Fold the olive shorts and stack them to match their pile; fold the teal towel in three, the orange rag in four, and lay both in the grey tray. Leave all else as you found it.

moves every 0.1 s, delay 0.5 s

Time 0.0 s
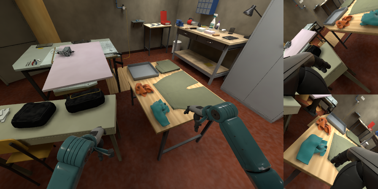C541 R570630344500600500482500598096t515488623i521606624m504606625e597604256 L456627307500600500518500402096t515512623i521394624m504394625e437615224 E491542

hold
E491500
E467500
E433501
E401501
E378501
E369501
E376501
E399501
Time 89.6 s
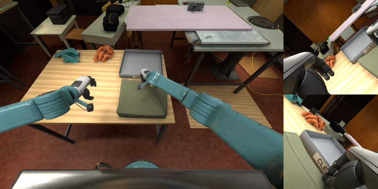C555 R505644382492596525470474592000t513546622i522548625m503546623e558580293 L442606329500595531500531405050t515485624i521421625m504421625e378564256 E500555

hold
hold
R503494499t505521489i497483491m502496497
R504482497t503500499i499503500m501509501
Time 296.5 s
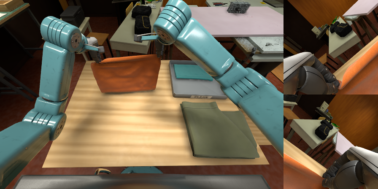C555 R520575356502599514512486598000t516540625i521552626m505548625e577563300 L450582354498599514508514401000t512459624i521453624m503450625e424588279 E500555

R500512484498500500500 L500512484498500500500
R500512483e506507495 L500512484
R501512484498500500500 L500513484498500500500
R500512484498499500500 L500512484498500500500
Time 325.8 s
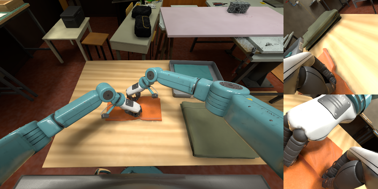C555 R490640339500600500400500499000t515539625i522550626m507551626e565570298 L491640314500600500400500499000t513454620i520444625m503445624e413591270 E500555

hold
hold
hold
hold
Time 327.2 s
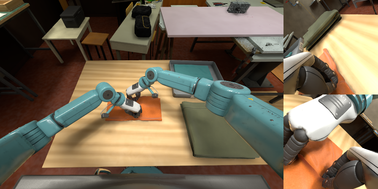C555 R490638338500600500400500499000t515540625i522551626m507551626e567569298 L491638314500600500400500499000t514453621i523446624m505445625e413590270 E500555

R500489501 L500489499
R500492501 L500493499
R500495501 L500496500
hold
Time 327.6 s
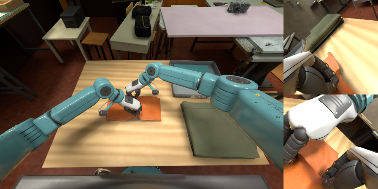C555 R490631338500600500400500499000t515540625i522551626m507551626e569565300 L491631314500600501400500499000t514453621i523446624m505445625e412588272 E500555

hold
hold
hold
R500503501 L500503499
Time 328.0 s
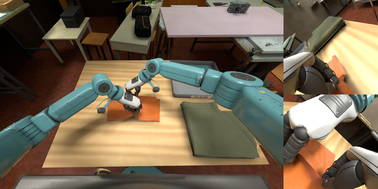C555 R490627338500600500400500499000t515540625i522551626m507551626e570563301 L491627314500600500400500499000t514453621i523446624m505445625e411588273 E500555

R500506501 L500506499
R500510501 L500509499
R501512501 L501511499
R501513500 L501512499
R500513500 L500512499
R500513501 L500511499
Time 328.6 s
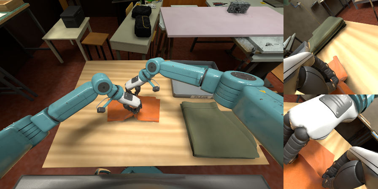C555 R490628338500600500400500499000t515540625i522551626m507551626e569564301 L491627314500600500400500499000t514453621i523446624m505445625e411588273 E500555

R500514500 L500511499
R500513500 L500511500
R500511501 L500510500
R501509501 L500507499
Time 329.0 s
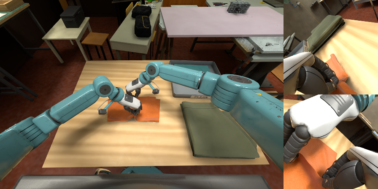C555 R490633338500600500400500499000t515540625i522551626m507551626e568567299 L491631314500600500400500499000t514453621i523446624m505445625e412589271 E500555

R500507500 L500506499
hold
hold
hold
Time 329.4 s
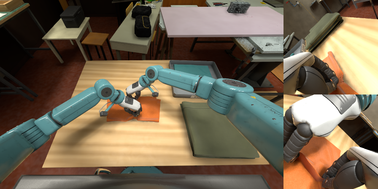C555 R490638338500600500400500499000t515540625i522550626m507551626e566569298 L491636314500600500400500499000t514453621i523446624m505445625e413590271 E500555

Rt504534483i496476488m498488493
Rt502519491i498490495m498498497
Rt501491499i499515501m498518500
Rt500474499i500531500m498529500
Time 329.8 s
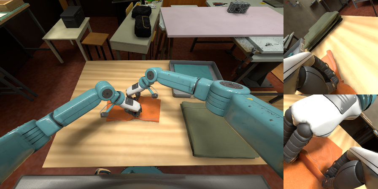C555 R490639338500600500400500499000t515539625i522550626m507551626e565570298 L491637314500600500400500499000t514453621i523446624m505445625e413590270 E500555

Rt500469500i499527500m498526500
Rt500470499i499527497m499520499
Rt500486499i499518497m499514499
Rt500493499i499514497m499511499
Rt499498500i500503500
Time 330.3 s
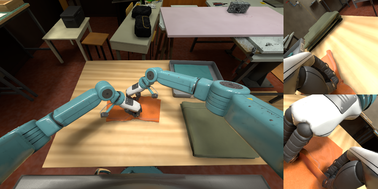C555 R490640339500600500400500499015t516533624i521561626m505565625e565570298 L491637314500600500400500499000t514453621i523446624m505445625e413590270 E500555

Rt499507501i500492502m500498501
Rt500518500i500483502m501492501
Rt501529497i500478500m501487500
R501501500t502528494i500480497m501487498
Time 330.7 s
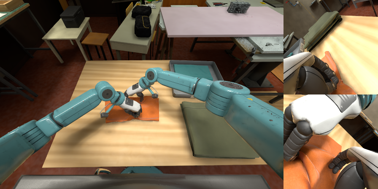C555 R490640338500600500400500499067t516507623i520591623m503587624e565570298 L491637314500600500400500499000t514453621i523446624m505445625e413590270 E500555

Rt501516496i500487498m500489499
Rt500503500m500492500
Rt499495503i500500501
Rt499493503m500497501
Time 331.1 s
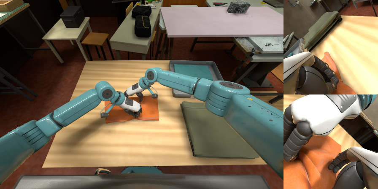C555 R490640338500600500400500499041t516522624i520575625m504581625e565570298 L491637314500600500400500499000t514453621i523446624m505445625e413590270 E500555

Rm500498501
Rt499496501i501501501m500498501
hold
Rt500497501
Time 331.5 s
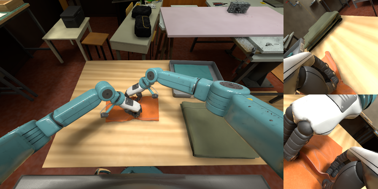C555 R490640338500600500400500498016t516535621i520563623m504569624e565570298 L491637314500600500400500499000t514453621i523446624m505445625e413590270 E500555

hold
Ri500501500
hold
Rt500499500
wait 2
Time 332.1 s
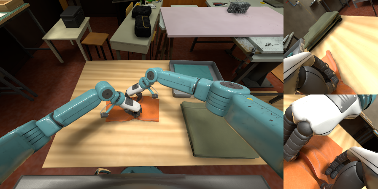C555 R490640338500600500400500498023t515528624i521565625m504567625e566570298 L491637314500600500400500499000t514453621i523446624m505445625e413590270 E500555

Rt500498501i500501501
Rt500493501i500506501m500505501
Rt500484501i500515501m500514501
Rt500480500i500520500m500518500
Rt500481500i500518500m500518500
Rt500484499i500513499m500515499
Rt499489499i500509499m500511500
Rt499493499i500502500m500508500
Ri500498500
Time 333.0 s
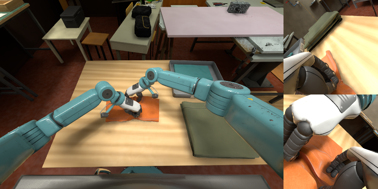C555 R490640339500600500400500499045t515518625i521578626m504577625e566570298 L491637314500600500400500499000t514453621i523446624m505445625e413590270 E500555

Rt499504501i500495501m500499501
Rt500513500i500492500m500495500
Rt500521499i499488500m500492500
Rt501521498i499488499m500491499
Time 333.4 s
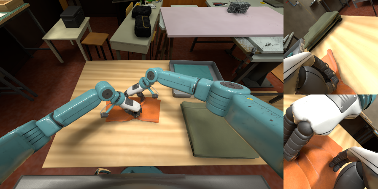C555 R490640338500600500400500499072t516504624i521592625m504590625e566570298 L491637314500600500400500499000t514453621i523446624m505445625e413590270 E500555

Rt500514499i500491500m500491500
R500500500t500506499i500494499m500492500
Rt499500500m500493501
Ri500498500m500494501
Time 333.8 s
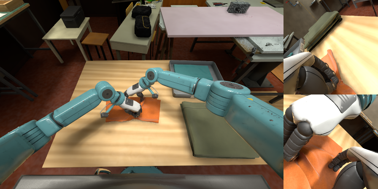C555 R490640338500600500400500499056t516514624i521583625m504587625e566570298 L491637314500600500400500499000t514453621i523446624m505445625e413590270 E500555

Rt500497501
hold
Rm500498500
hold
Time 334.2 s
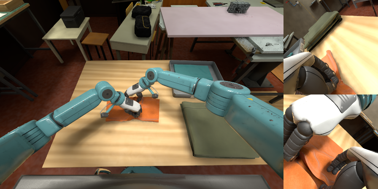C555 R490640338500600500400500498034t516527623i521573624m504578625e566570298 L491637314500600500400500499000t514453621i523446624m505445625e413590270 E500555

Rt500499500
hold
R500500500t500501500i500499500m500498500 Li496517492
R500499500t500506499i500496499m500497499 Lt503490495i497509496m499504497
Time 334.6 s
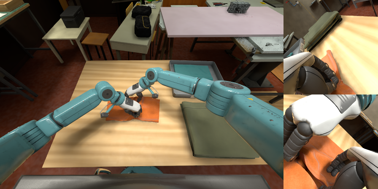C555 R490640338500600500400500498035t515523624i521572625m504573625e566570298 L491637314500600500400500499000t514453621i524446624m505445625e413590270 E500555

R500498500t501511498i500493499m500495499 Lt501510502i498495500m499493500
R500496500t501512498i500492499m500495499 L500500500t501522503i499486501m499486500
R500496500t499494501i500503501m500501501 L500499500t502525504i498484501m500485501
R499496500t499490502 Lm500490501
R499496500 Lt500507501i499495500m500497500
Rm500501500 Lt500501500
R500499500
hold
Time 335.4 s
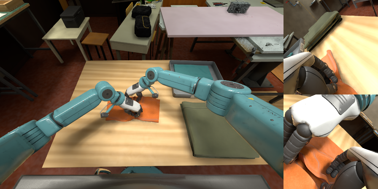C555 R490639338500600500400500499019t516533622i521565624m504568624e566570298 L491637314500600500400500499015t515466623i522437625m504435625e413590270 E500555

R500497500500501500500 L500497500500499500500
R500489500500503500500 L500489500500497500500
R501482499500505500500 L499482500500495500500
R502477498500507500500 L499477499500492500500
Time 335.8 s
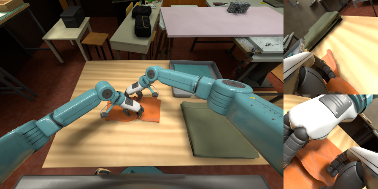C555 R490637338500600500400500499034t515523624i521572625m504571625e567569298 L491637314500600500400500499033t515477624i521429625m504430625e413590270 E500555

R503478498500510500500 L497478499500489500500
R505485497500513501500 L496485498500487499500
R507492496500515501500 L493492498500485499500
R510495494500516501500 L491495498500484499500
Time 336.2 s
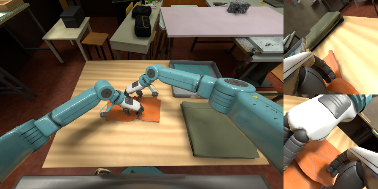C555 R490633338500600500400500502034t515522624i521572625m504572625e569567299 L491633314500600500400500495033t515477624i521429625m504430625e412590270 E500555

R513495493501516501500e523494496 L489496497501484499500
R515496491501516501500e524496494 L487497497501484499500
R517497490500516502500e523500492 L485497496500484499500
R518498489500516502500 L484497496500484499500
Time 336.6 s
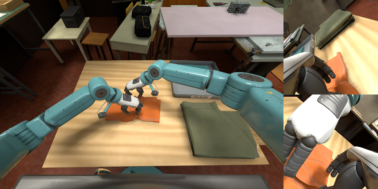C555 R492627337500600500402500520034t515522624i521572625m504572625e577563300 L489626313501600501403501476033t515477624i521429625m504430625e408589268 E500555

R518498489500516501500 L484498496501484499500
R517498489500517501500 L484499497501484499500
R517499489500517501500 L484499497500484499500
R516500489500516501500 L485499498500484500500
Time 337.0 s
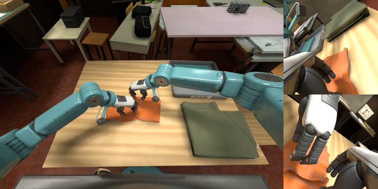C555 R498625334498600502409497542034t515522624i521572625m504572625e587562297 L483625312502600502411503454033t515477624i521429625m504430625e403591261 E500555

R513500490500516501500 L486500498501484500500
R510501490501516500500 L488501498501485500500
R509501490501516500500 L489501498501486500500
R509501489501516500500 L489502499501487500500
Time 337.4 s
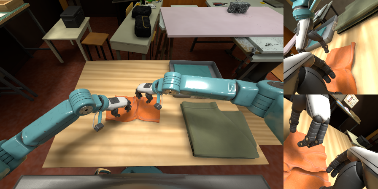C555 R506624329497600503422495563034t515522624i521572625m504572625e595566292 L477624310504600503425505435033t515477624i521429625m504430625e399592253 E500555

R509502489500516500500 L489502499500487500500
R508504488500516500500e499510494 L489503499500487500500
R507504488501516500500 L490504499501487500500
R506504488501516500500 L490505499501487500500
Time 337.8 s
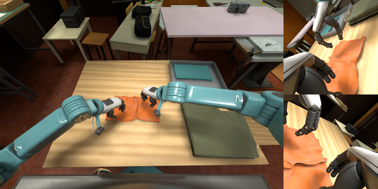C555 R511624325497600505439494579034t515522624i521572625m504572625e599571287 L471624310503600505441506419033t515477624i521429625m504430625e398593246 E500555

R506505488501516500500 L490505499501486500500
R506506487500516500500 L490506500501486500500
R506507486500516500500 L491506500501487500500
R505507486501516500500 L491507499500487500500
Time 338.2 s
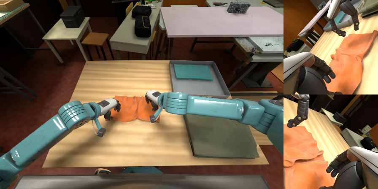C555 R514625320497600506460493591034t515522624i521572625m504572625e599576283 L467625309503600506457507410033t515477624i521429625m504430625e399595241 E500555

R504508487501515499500 L491507499500487500500
R503507488500514499500e488511495 L492507500501488500500
R502506489500512500500e489509497 L493507501501490500500
R501505491501509500500 L495505500500492500500
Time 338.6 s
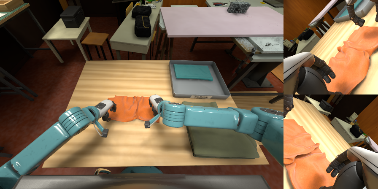C555 R517627315498600507482492598034t515522624i521572625m504572625e596582280 L463627309502600508476508403033t515477624i521429625m504430625e401598236 E500555

R501504494501506500500 L497504500500495501500
R500502498500504500500
R500501499 L500501500500499500500
hold
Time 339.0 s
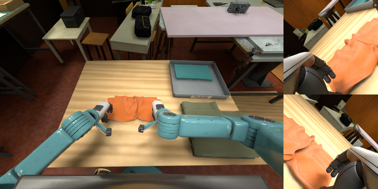C555 R519630310500600508503492600034t515522624i521572625m504572625e592587277 L459630309501600509493509401033t515477624i521429625m504430625e405600231 E500555

hold
R500504500 L500503500
R500507500 L500507500
R500511499 L501511500
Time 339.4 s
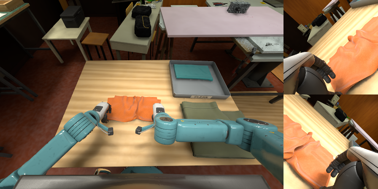C555 R519631308500600509509491599034t515522624i521572625m504572625e590589276 L458631309500600509498509400033t515477624i521429625m504430625e406601231 E500555

R499513499 L501513500
R499513499 L501514499
R500512499 L501512499
R500509499 L500509500
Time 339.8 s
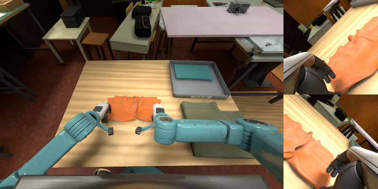C555 R519633308501600509509491599034t515522624i521572625m504572625e590590276 L458633309500600509498509400033t515477624i521429625m504430625e406601230 E500555

R500507499 L500506500
L500504500
hold
hold
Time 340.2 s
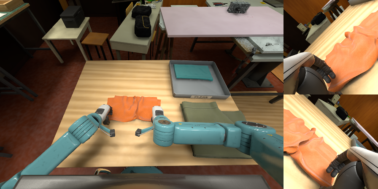C555 R519638308501600509509491599034t515522624i521572625m504572625e590591274 L459638309500600509498508400033t515477624i521429625m504430625e407601228 E500555

Rt500503500i500498500m500497500 Lt500498500i500502500m500503500
Rt500505500i500495500m500495500 Lt500495500i500504500m500505500
Rm500495500 Li500504500m500505500
Rt500505500i500495500m500495500 Li500504500m500505500
Rt500504500i500495500m500495500 Lt500495500i500504500m500505500
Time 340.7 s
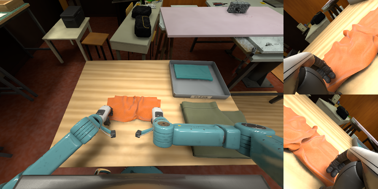C555 R519640308500600509509491599034t515523624i521572625m504572625e590592273 L459639309500600509498509400033t515477624i521429625m504430625e407601228 E500555

Rt500504500i500495500m500495500 Lt500495500i500504500m500505500
Rt500504500i500495500m500495500 Lt500495500i500504500m500505500
Rt500504500i500495500m500495500 Lt500494500i500505500m500505500
Rt500505500i500495500m500495500 Lt500494500i500505500m500505500
